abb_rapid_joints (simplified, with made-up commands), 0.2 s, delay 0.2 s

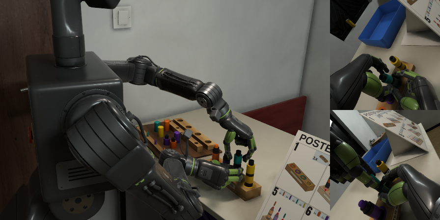R joints 37 -12 -80 64 138 98 -2, 525 86 822, 94 21 -28, 22 -98 0, 17, tips 15 30 124, 24 62 125, 7 62 125, -10 43 56, -22 41 51. L joints 77 38 -88 102 54 -57 44, 529 88 870, -1 0 -100, -88 47 0, 31, tips 15 -23 124, 23 -70 125, 6 -70 125, -10 -40 66, -21 -39 59. Torso joints 392. Base. Camera -63 -747 1405, 35 87 -36, 93 -37 2
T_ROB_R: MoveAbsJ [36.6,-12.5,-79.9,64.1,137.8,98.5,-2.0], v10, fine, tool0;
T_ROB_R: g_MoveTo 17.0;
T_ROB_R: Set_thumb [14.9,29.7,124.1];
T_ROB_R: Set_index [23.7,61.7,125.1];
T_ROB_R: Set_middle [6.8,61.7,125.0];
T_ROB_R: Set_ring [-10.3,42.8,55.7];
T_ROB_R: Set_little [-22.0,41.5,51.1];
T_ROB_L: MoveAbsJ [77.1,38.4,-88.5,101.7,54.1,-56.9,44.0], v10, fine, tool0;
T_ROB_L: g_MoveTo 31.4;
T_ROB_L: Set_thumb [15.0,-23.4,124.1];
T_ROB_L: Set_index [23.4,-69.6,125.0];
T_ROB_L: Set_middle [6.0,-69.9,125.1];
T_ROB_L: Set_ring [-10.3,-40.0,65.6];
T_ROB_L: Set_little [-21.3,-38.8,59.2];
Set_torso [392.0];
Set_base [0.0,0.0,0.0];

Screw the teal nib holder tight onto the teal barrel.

T_ROB_R: g_MoveTo 2.4;
T_ROB_R: Set_thumb [17.1,59.0,112.2];
T_ROB_R: Set_index [21.5,47.8,120.1];
T_ROB_R: Set_middle [5.4,45.0,116.5];
T_ROB_R: Set_ring [-10.6,42.3,56.2];
T_ROB_R: Set_little [-21.4,41.7,51.9];
T_ROB_L: MoveAbsJ [70.6,25.1,-81.2,100.0,35.4,-94.9,91.2], v300, fine, tool0;
T_ROB_L: g_MoveTo 23.1;
T_ROB_L: Set_thumb [15.0,-27.4,124.1];
T_ROB_L: Set_index [23.4,-65.6,125.0];
T_ROB_L: Set_middle [6.0,-64.9,125.1];
T_ROB_L: Set_ring [-10.4,-40.1,65.8];
T_ROB_L: Set_little [-20.9,-38.7,59.1];
